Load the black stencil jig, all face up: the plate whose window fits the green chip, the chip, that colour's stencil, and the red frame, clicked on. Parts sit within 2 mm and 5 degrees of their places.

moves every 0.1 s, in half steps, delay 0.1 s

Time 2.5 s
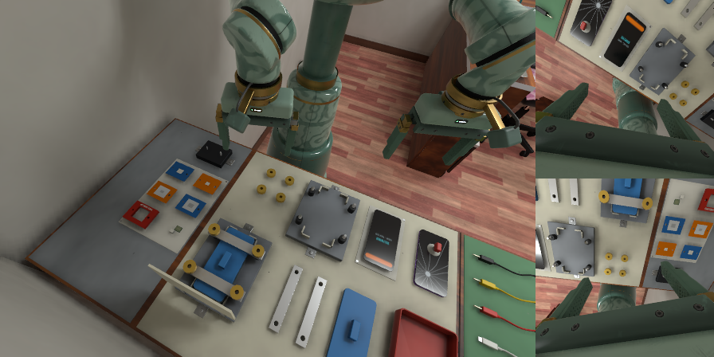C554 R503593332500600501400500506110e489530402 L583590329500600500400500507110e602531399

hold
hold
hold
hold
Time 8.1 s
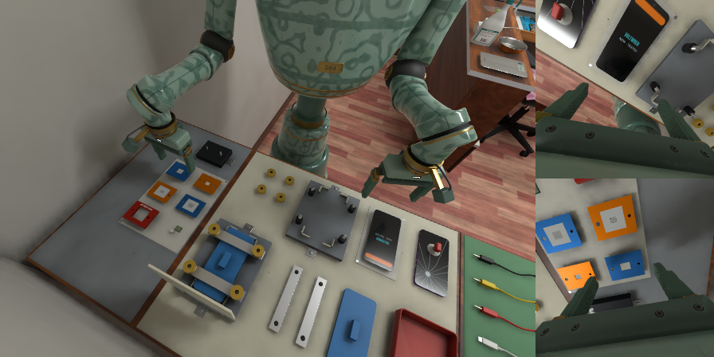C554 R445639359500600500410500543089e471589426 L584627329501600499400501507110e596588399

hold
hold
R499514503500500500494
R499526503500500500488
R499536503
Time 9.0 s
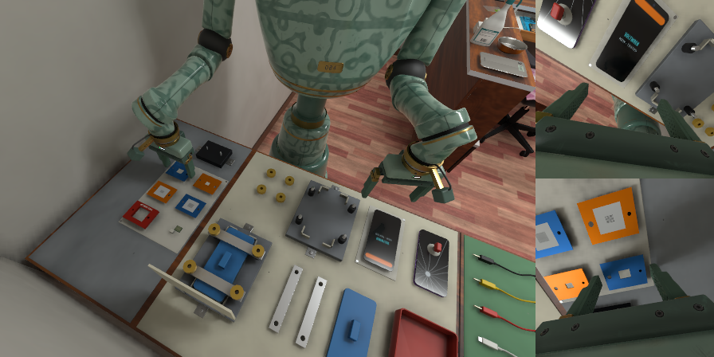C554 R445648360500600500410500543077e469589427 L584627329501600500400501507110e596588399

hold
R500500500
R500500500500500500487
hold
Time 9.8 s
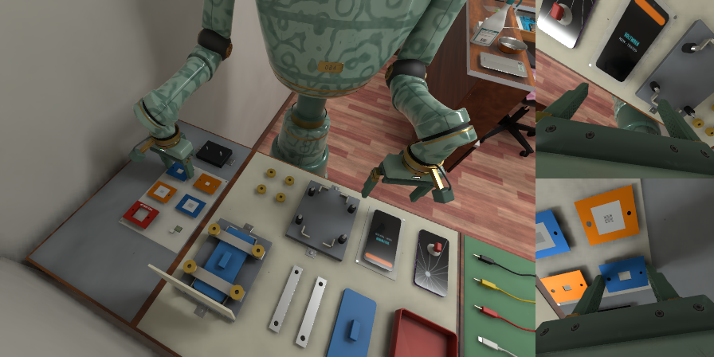C554 R445649360500600500410500543065e469589427 L584627329501600500400501507110e596588399

hold
hold
R501486502
R506472503
R528462514
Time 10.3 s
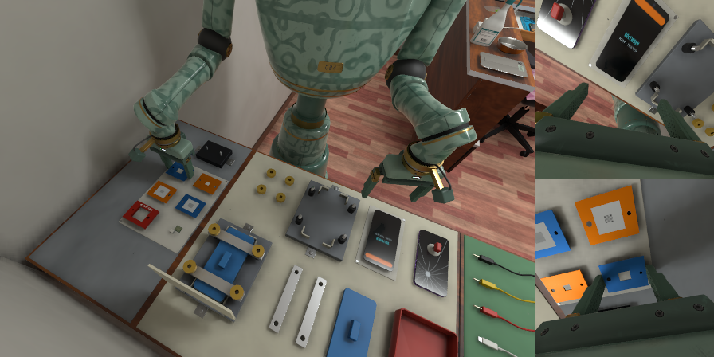C554 R445647360500600499410500543065e470589428 L584627329501600500400501507110e596588399

R551462527
R573474538
R576490541
R561500533502502499500
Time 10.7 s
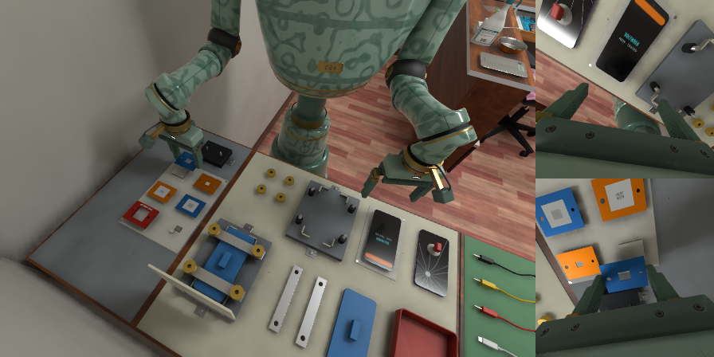C554 R456641366500600499410500543065e479589436 L584627329501600500400501507110e596588399

R540500520
R521500509
hold
R502500504
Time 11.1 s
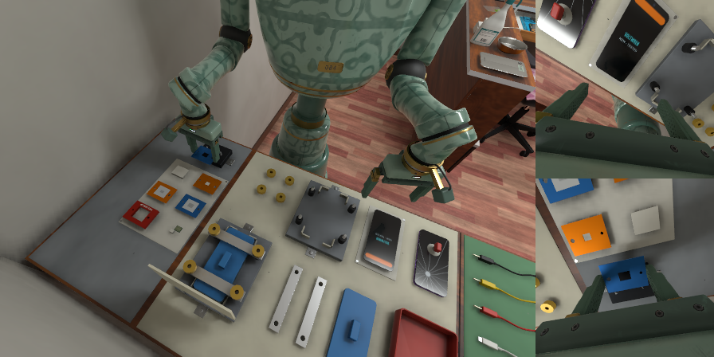C554 R464641369500600500410500544065e483589439 L584627329501600500400501507110e596588399

R501500502
hold
hold
R508500514
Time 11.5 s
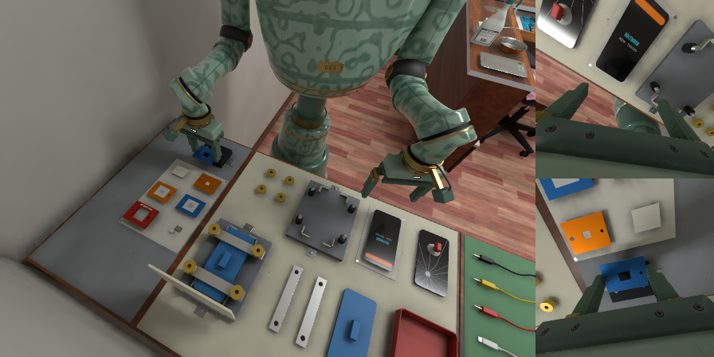C554 R464641370500600500410500544065e483589439 L584627329501600500400501507110e596588399

R514502531
R520508542
R519514540
R511518526
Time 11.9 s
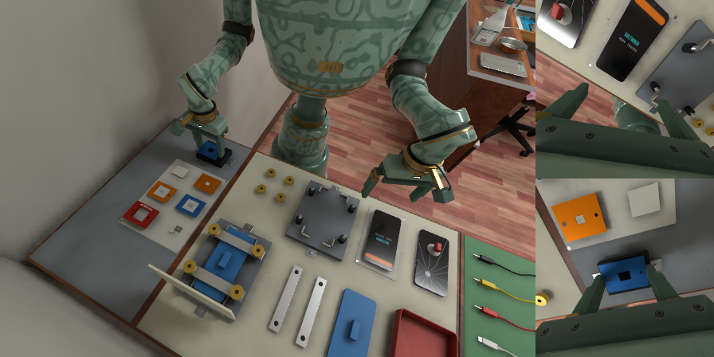C554 R467642377500600500410500544065e485587446 L584627329501600500400501507110e596588399

R503520510
R501520502
R500516500
R500510500
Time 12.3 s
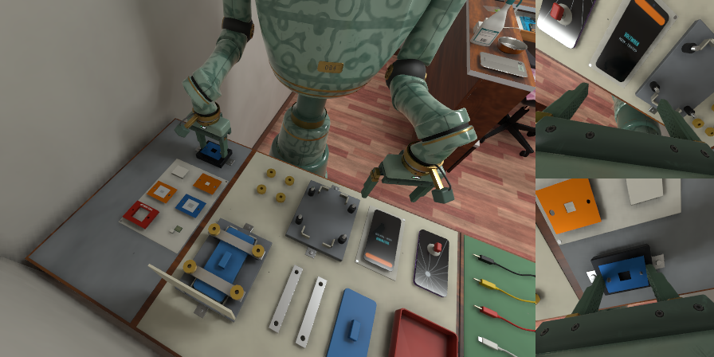C554 R468646378500600500410500544065e484586448 L584627329501600500400501507110e596588399

hold
hold
hold
R500500500
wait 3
R500500500500500500510
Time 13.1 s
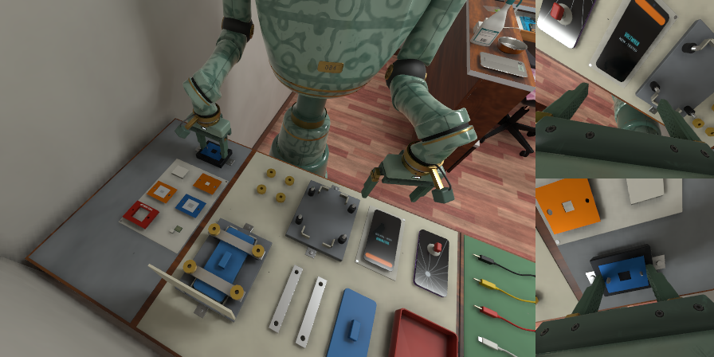C554 R468646378500600500410500544065e484586448 L584627329501600500400501507110e596588399

hold
hold
hold
R500494500
R500482500
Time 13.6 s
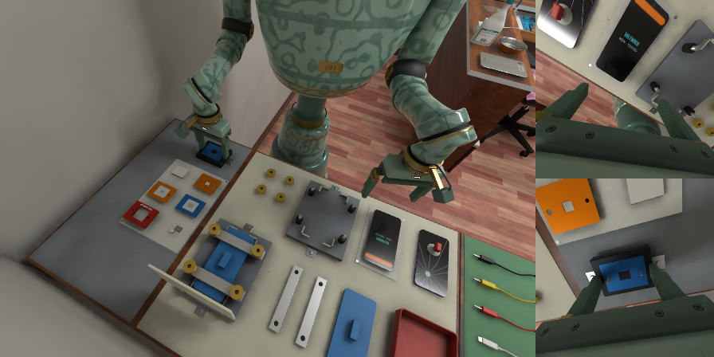C554 R468646378500600500410500544075e484586448 L584627329501600500400501507110e596588399

R498474488
R489474458
R481478426
R477488406
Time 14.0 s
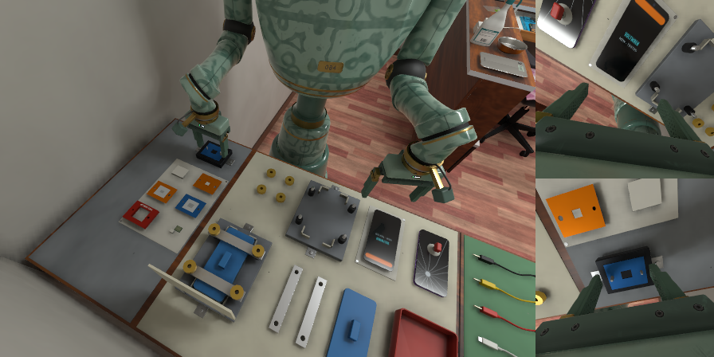C554 R466642372500600500410500544075e484588439 L584627329501600499400501507110e596588399

R476496400500498500486
R475498398
R473496399498500501472
R473496399
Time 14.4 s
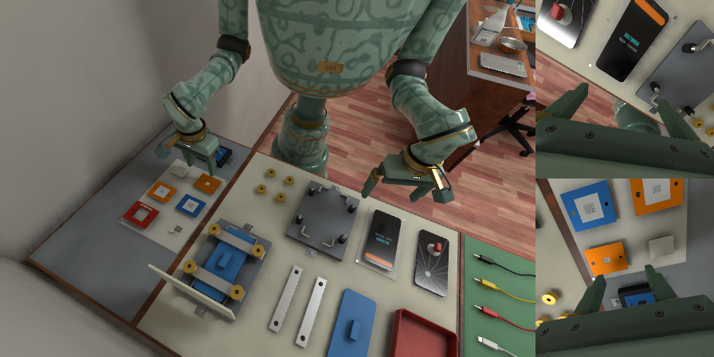C554 R461641352500600500410500543049e480590418 L584627329501600499400501507110e596588399

R475498398498500501485
R475498398
R474500400
R475502407
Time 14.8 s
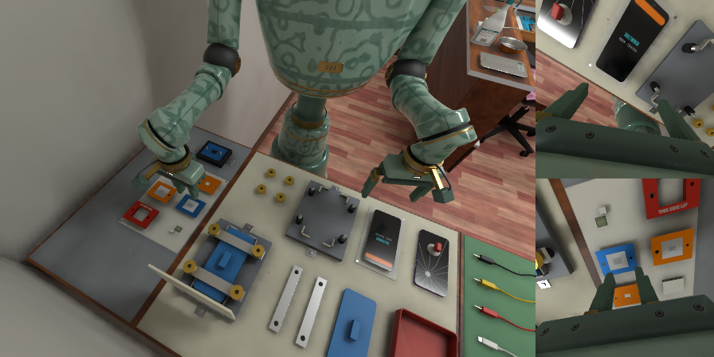C554 R456641330500600500410500543032e474586397 L584627329501600499400501507110e596588399

R480506424
R487510450
R493512474
R496508488
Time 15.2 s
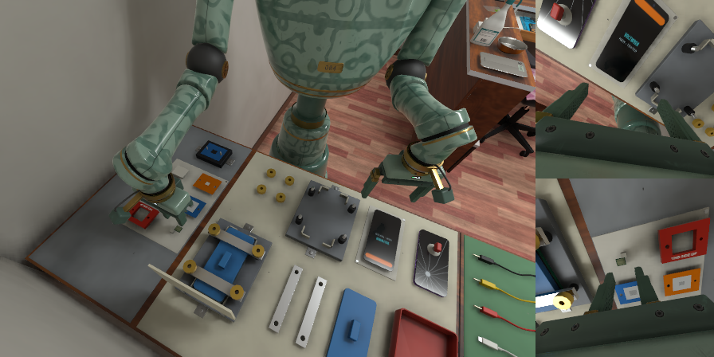C554 R452643317500600500410500543032e470580385 L584627329501600500400501507110e596588399

hold
R500502500500500500500
hold
hold
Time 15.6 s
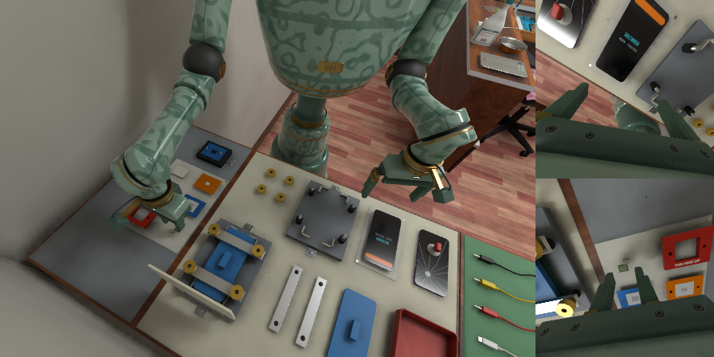C554 R452643315500600500410500543032e470579385 L584627329501600500400501507110e596588399

hold
R504508503500500500497
R506520503500498500496
R505530504
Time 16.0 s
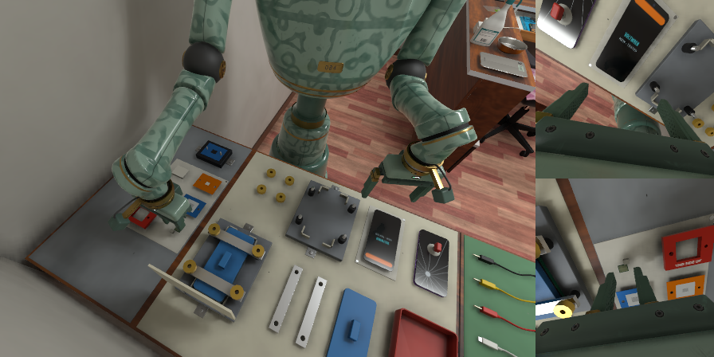C554 R453645316500600500410500543028e470579385 L584627329501600500400501507110e596588399

R502532504
R502524504
R503514501
R500506500
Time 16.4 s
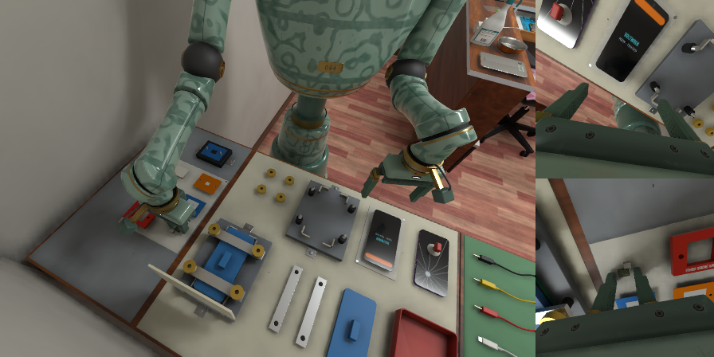C554 R453651316500600500409500542028e469579385 L584627329501600500400501507110e596588399

R500504500500500500487
hold
hold
hold
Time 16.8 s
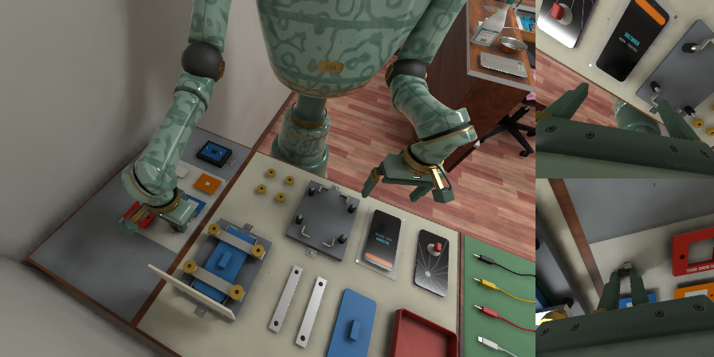C554 R453651316500600500409500542017e469579384 L584627329501600500400501507110e596588399

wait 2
R498492501
R500476504
R506456515e504514525
R512448535
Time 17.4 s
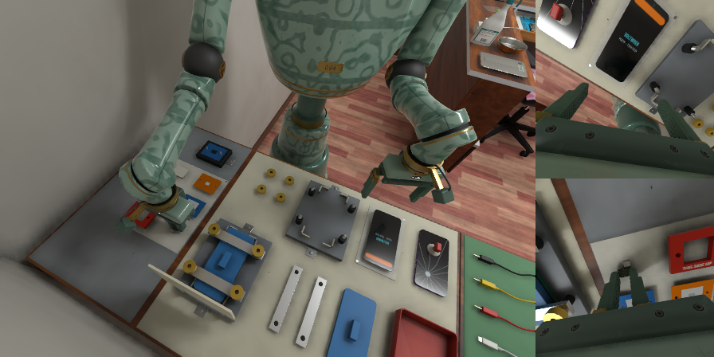C554 R453646317500600500409500542017e470580387 L584627329501600500400501507110e596588399

R516460564
R520480589
R523494603
R526500604
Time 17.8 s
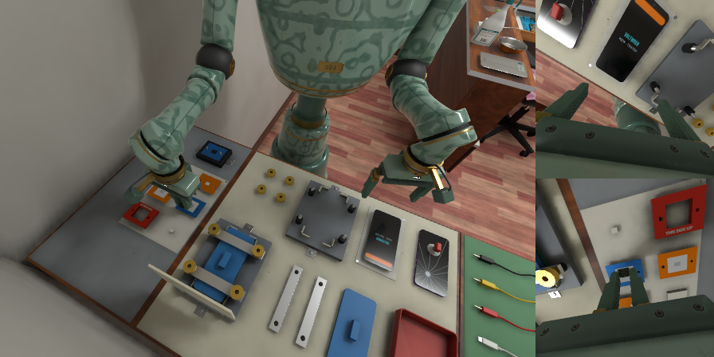C554 R457640333500600500409500542017e475587403 L584627329501600500400501507110e596588399

R525502607
R524502605502502499500
R526502604
R526502604e521496604
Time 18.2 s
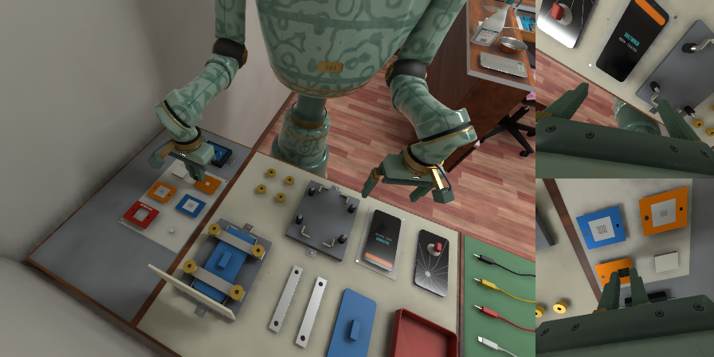C554 R462641355500600500410500543017e482590424 L584627329501600500400501507110e596588399

R526502604e515490605
R523502599
R519508583
R515514562
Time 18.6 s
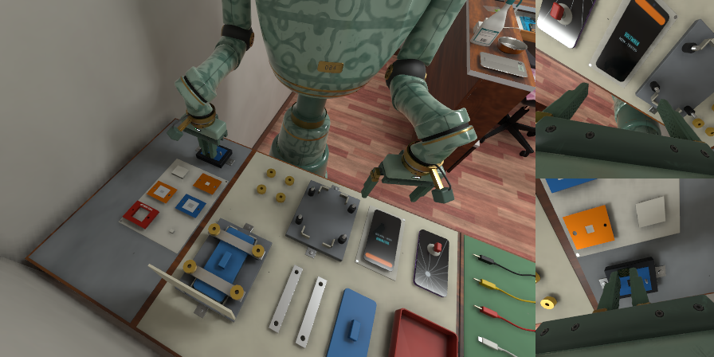C554 R467641374500600500410500543017e485587444 L584627329501600500400501507110e596588399

R509518534500500500500
R502520512
hold
hold
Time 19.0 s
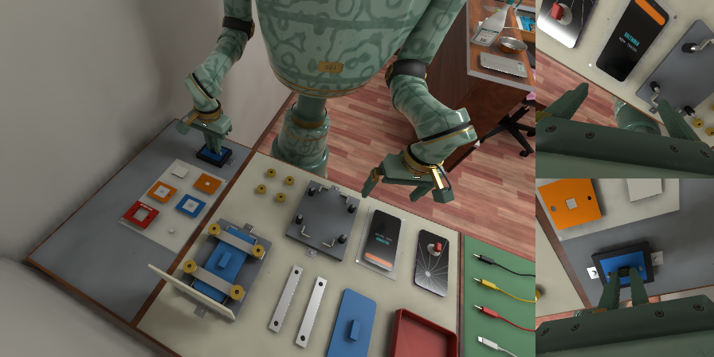C554 R468645379500600500410500543017e484586449 L584627329501600500400501507110e596588399

R500500500
hold
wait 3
R500504500
R500508500
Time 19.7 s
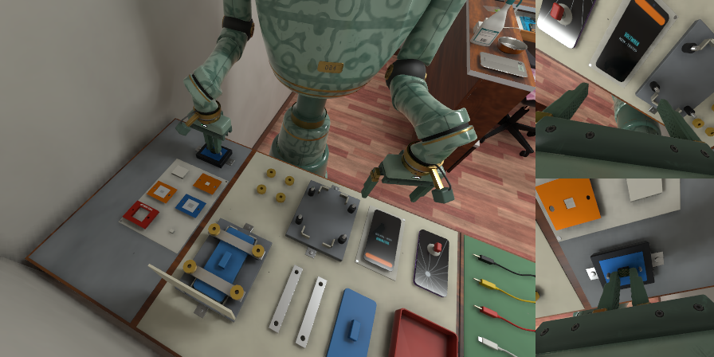C554 R468645379500600500410500543017e484586449 L584627329501600500400501507110e596588399

R500508500
R500506500
hold
hold
hold
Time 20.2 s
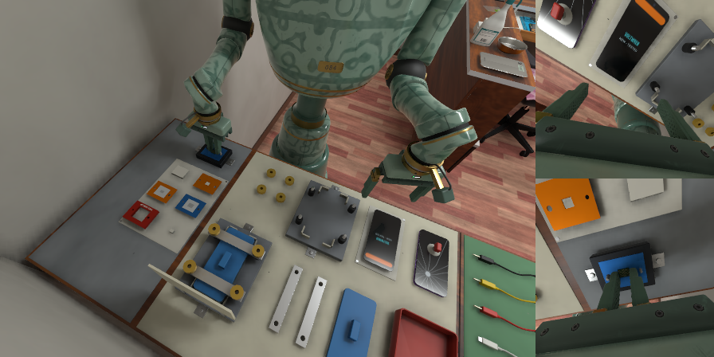C554 R468646379500600500410500543017e484586449 L584627329501600500400501507110e596588399

hold
hold
hold
hold
hold
hold
R501500502
R501498502
R500500500
R500502500
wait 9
R500502500500500500503
hold
